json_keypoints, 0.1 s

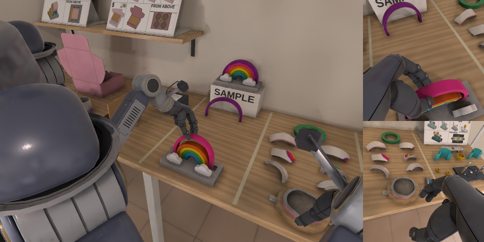R 443 -341 211, 6 37 -93, 99 -17 0, 58, tips 15 10 124, 23 83 125, 6 83 125, -10 40 66, -22 39 59. L 464 85 125, 7 -48 -87, -88 -44 17, 18, tips 15 -28 124, 24 -61 126, 7 -61 125, -10 -43 56, -22 -42 51. Base. Camera 101 -403 576, 46 70 -55, 83 -56 -1
{"right": {"points": [435.2, -385.2, 322.5, 404.0, -333.9, 211.5, 481.2, -347.1, 211.3], "thumb": [14.7, 9.8, 124.2], "index": [23.4, 83.2, 125.4], "middle": [6.5, 83.1, 125.0], "ring": [-9.8, 40.4, 65.8], "little": [-21.6, 39.2, 59.4]}, "left": {"points": [455.5, 143.1, 230.2, 447.5, 76.9, 128.6, 481.2, 93.9, 122.1], "thumb": [14.7, -27.6, 124.1], "index": [24.0, -60.9, 125.8], "middle": [6.7, -61.1, 125.3], "ring": [-9.7, -42.9, 56.0], "little": [-21.9, -41.7, 50.7]}, "base": [0.0, 0.0, 0.000]}

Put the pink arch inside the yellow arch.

{"right": {"points": [435.2, -385.2, 322.6, 404.0, -334.1, 211.5, 481.0, -347.2, 211.3], "thumb": [14.8, 9.8, 124.2], "index": [23.4, 83.4, 125.4], "ring": [-9.8, 41.1, 65.1], "little": [-21.3, 38.8, 59.1]}, "left": {"points": [455.9, 143.4, 226.8, 454.6, 80.5, 123.9, 474.9, 90.8, 120.0], "thumb": [17.6, -52.6, 115.5], "index": [21.8, -48.3, 121.5], "middle": [5.3, -49.1, 120.4], "ring": [-9.8, -43.1, 56.0], "little": [-21.5, -41.5, 50.9]}, "base": [0.0, -0.1, 0.000]}
